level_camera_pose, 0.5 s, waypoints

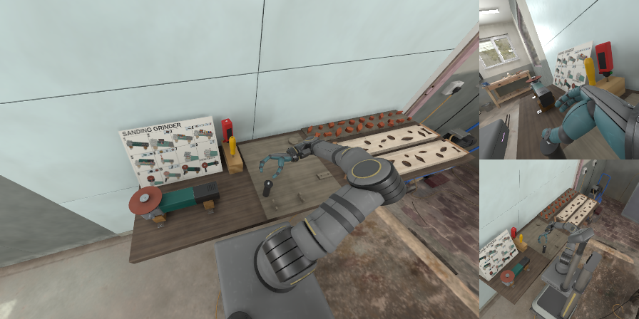R 116 532 384, -49 44 -75, -85 -4 53, 44, tips 13 11 104, 18 67 105, 4 67 105. Base. Camera 676, 0 76 65, 100 0 0
R529633346451544425415496553044t500500500i500500500m500500500 B500500500

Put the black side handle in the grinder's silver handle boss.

R535652348455526415412500547044i500500501
